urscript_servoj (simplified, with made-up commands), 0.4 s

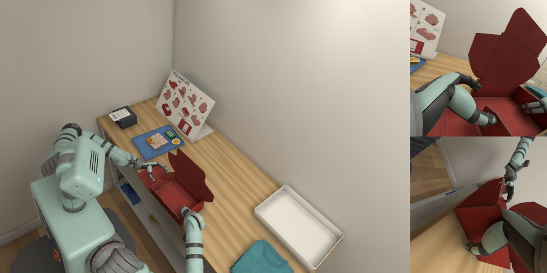R joints 33 45 -35 114 74 -65 -32, 471 -112 818, 49 2 -87, -1 100 1, 31, tips 13 18 105, 18 61 105, 4 61 105. L joints 42 71 -65 115 109 11 26, 464 132 873, 3 -93 -36, -100 -3 -2, 60, tips 13 -3 104, 19 -76 106, 10 -75 105. Torso joints 216. Base. Camera 4 -562 2012, 52 48 -70, 75 -65 11
right: servoj([0.5705, 0.7864, -0.6070, 1.9975, 1.2944, -1.1265, -0.5599])
right: rq_move(157)
right: set_thumb([0.013, 0.018, 0.105])
right: set_index([0.018, 0.061, 0.105])
right: set_middle([0.004, 0.061, 0.105])
left: servoj([0.7299, 1.2434, -1.1339, 2.0082, 1.9029, 0.1844, 0.4457])
left: rq_move(65)
left: set_thumb([0.013, -0.003, 0.104])
left: set_index([0.019, -0.076, 0.106])
left: set_middle([0.010, -0.075, 0.105])
set_torso([0.216])
set_base([0.000, 0.000, 0.0000])

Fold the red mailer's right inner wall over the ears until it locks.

right: servoj([0.5469, 0.7757, -0.6053, 1.9759, 1.2695, -1.0857, -0.6188])
right: set_index([0.018, 0.062, 0.105])
left: servoj([0.9377, 1.2106, -1.3983, 1.9930, 2.0905, 0.3309, 0.2497])
left: rq_move(61)
left: set_thumb([0.013, -0.002, 0.104])
left: set_index([0.018, -0.075, 0.106])
left: set_middle([0.000, -0.077, 0.105])
set_base([0.000, 0.000, 0.0010])
